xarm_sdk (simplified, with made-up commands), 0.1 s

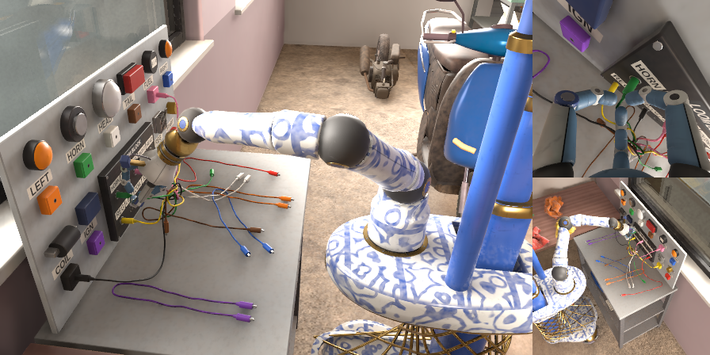R 691 108 145, 65 0 -76, 19 -97 16, 15, tips 0 -15 133, 14 7 132, -14 8 133. Base. Camera 264 972 742, 11 -85 -51, -99 -13 1
arm.set_servo_cartesian([690.8, 107.6, 145.0, 168.1, -38.7, 18.7])
arm.set_gripper_position(90)
arm.move_thumb(0.0, -15.3, 133.0)
arm.move_index(13.5, 7.3, 132.5)
arm.move_middle(-13.8, 7.7, 132.9)
base.move(0.0, 0.0, 0.0)

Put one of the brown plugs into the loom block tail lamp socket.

arm.set_servo_cartesian([686.4, 107.6, 147.7, 168.1, -38.7, 18.8])
arm.set_gripper_position(108)
arm.move_thumb(0.0, -17.3, 133.0)
arm.move_index(15.5, 9.3, 132.5)
arm.move_middle(-15.8, 8.7, 132.9)
